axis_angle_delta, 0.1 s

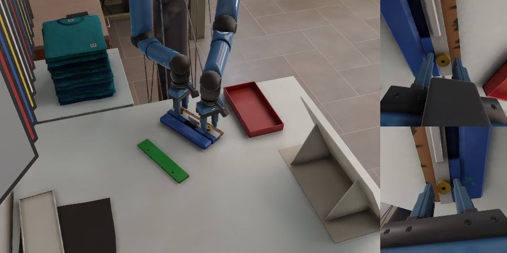R 348 -209 52, 0 0 -100, 35 -94 0, 37. L 491 -162 51, 0 1 -100, 6 100 1, 37. Camera 1445 -810 1186, -61 36 -70, 51 86 0

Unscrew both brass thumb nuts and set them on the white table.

right position: -0.1 0.0 -1.0; rotation: 0.09 -1.00 -0.02 0.2
left position: 0.0 0.0 -1.0; rotation: -0.61 -0.78 0.15 0.2
